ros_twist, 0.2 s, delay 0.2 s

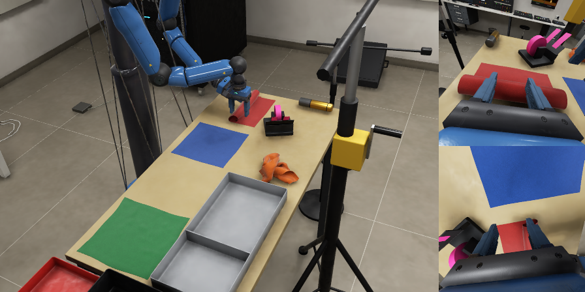R 445 10 90, 0 0 -100, -100 0 0, 60. L 384 180 62, 94 0 -34, 0 -100 -1, 61. Base. Camera 1190 -1476 1165, -40 69 -60, 89 46 -6

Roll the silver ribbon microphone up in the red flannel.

right_twist: {linear: {x: 0.000, y: 0.000, z: 0.000}, angular: {x: 0.00, y: 0.00, z: 0.00}}
right_gripper: {position: 0.060}
left_twist: {linear: {x: -0.018, y: 0.004, z: -0.017}, angular: {x: -0.02, y: 0.44, z: 0.00}}
left_gripper: {position: 0.061}
cmd_vel: {linear: {x: 0.000, y: 0.000}, angular: {z: 0.00}}
